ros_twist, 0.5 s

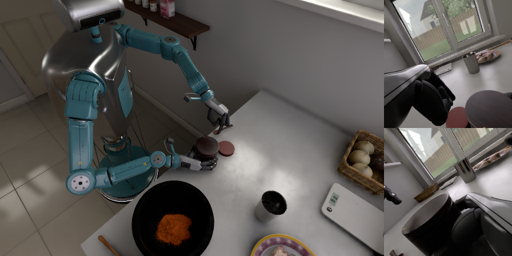R 530 -310 23, 74 64 -23, 66 -76 0, 94, tips 15 -16 120, 21 93 127, 4 93 126. L 574 -257 127, 9 -47 -88, -82 47 -34, 0, tips 21 -45 81, 17 -48 124, 6 -44 74. Camera 405 -809 773, 6 66 -75, 100 -4 5

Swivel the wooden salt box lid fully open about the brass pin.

right_twist: {linear: {x: 0.000, y: 0.000, z: 0.000}, angular: {x: 0.00, y: 0.00, z: 0.00}}
right_gripper: {position: 0.079}
right_thumb: {thumb_x: 0.000, thumb_y: 0.000, thumb_z: 0.000}
right_index: {index_x: 0.000, index_y: 0.000, index_z: 0.000}
right_middle: {middle_x: 0.000, middle_y: 0.000, middle_z: 0.000}
left_twist: {linear: {x: 0.004, y: -0.001, z: -0.050}, angular: {x: 0.00, y: 0.00, z: 0.00}}
left_gripper: {position: 0.000}
left_thumb: {thumb_x: 0.000, thumb_y: 0.000, thumb_z: 0.000}
left_index: {index_x: 0.000, index_y: 0.000, index_z: 0.000}
left_middle: {middle_x: 0.000, middle_y: 0.000, middle_z: 0.000}
